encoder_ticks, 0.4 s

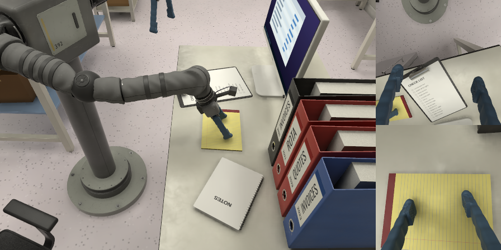R joints 76 -3 -67 39 -140 78 -19, 765 68 27, 38 28 -88, 59 -80 0, 85. L joints 120 58 -91 123 -108 127 -154, 380 250 257, 0 0 -100, -6 100 0, 124. Camera 1002 -607 785, -34 59 -73, 86 51 0
2915,2009,1282,2497,452,2932,1834,85,3415,2713,1011,3447,818,3493,293,124

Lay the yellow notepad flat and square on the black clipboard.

2914,2006,1281,2490,455,2927,1832,85,3415,2713,1011,3446,818,3493,292,124
